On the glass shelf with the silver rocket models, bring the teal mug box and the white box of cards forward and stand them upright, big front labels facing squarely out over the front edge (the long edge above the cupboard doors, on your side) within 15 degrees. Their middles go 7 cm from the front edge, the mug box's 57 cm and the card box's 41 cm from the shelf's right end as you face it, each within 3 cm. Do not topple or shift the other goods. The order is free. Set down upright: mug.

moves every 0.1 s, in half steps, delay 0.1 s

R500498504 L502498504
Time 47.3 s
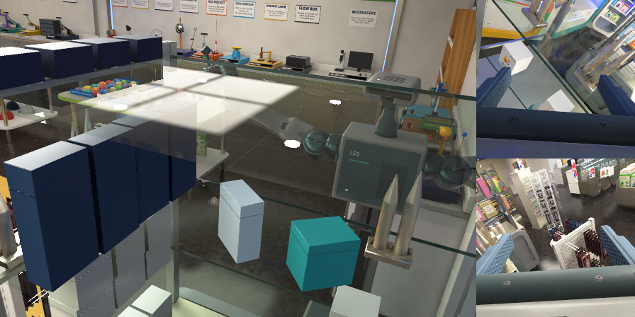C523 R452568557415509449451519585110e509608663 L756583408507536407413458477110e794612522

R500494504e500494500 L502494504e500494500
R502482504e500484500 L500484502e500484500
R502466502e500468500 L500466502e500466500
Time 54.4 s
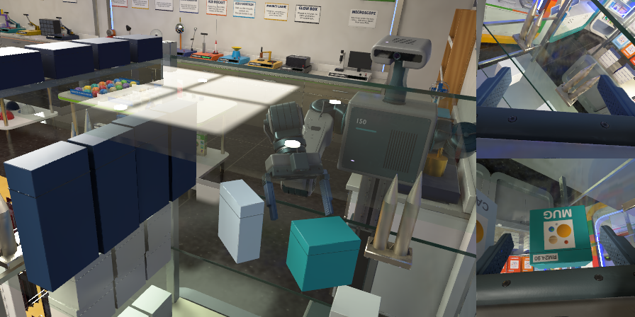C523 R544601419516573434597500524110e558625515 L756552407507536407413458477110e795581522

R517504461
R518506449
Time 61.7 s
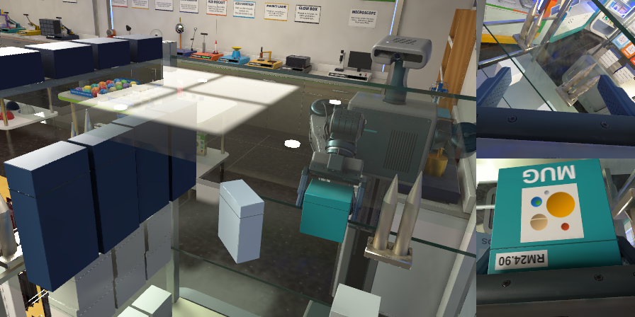C523 R559605432475573437593500463110e590641514 L757552407507536407413458477110e795580522

R487462472496500502500
R480444455494500502500
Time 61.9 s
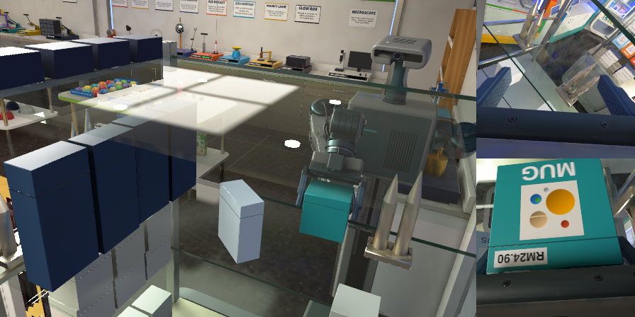C523 R558603430474573436593500463110e588638513 L757552407507536407413457477110e795580522

R476436445492500502500
R474438445492500502500
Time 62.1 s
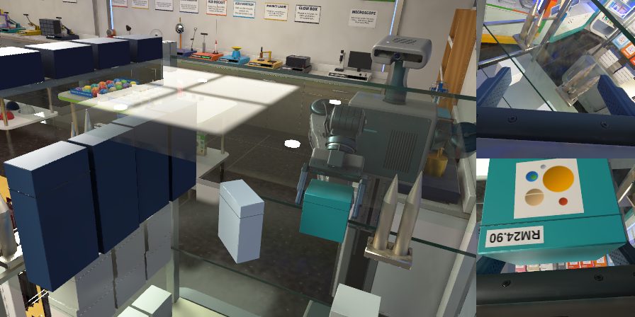C523 R556599426474572435593500463110e585632511 L757552407507536407413457477110e795580522

R472450455492504502500
R469464471492510504500
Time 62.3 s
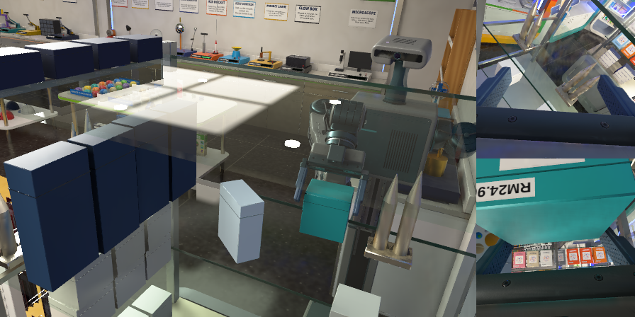C523 R554594420473570434593500462110e582627510 L756552407507536407413458477110e795580522

R463478485492520502500
R456488498494528502500
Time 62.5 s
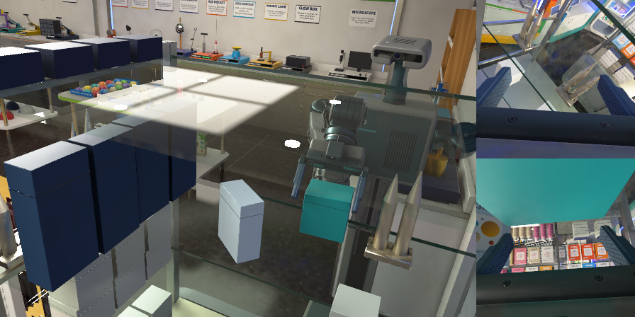C523 R551592418469568434591500458110e581625509 L756552407507536407413458477110e795580522

R450494504496536502500
R444500510498542502500
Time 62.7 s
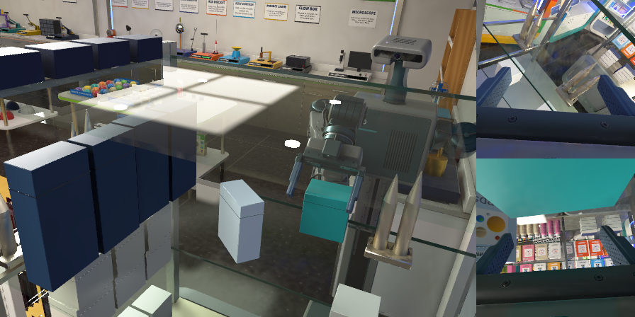C523 R548591418464568435587500452110e581624509 L757552407507536407413458477110e795580522

R444504514498544502500
R447504518498546500500
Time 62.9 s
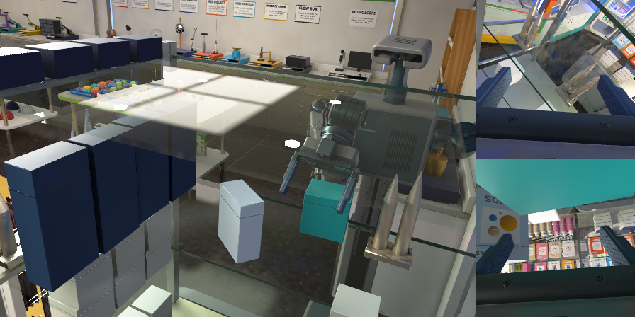C523 R542592419454567442579500438110e580623509 L757552407507536407413457477110e795580522

R449504522500546500500
R451502524502546500500
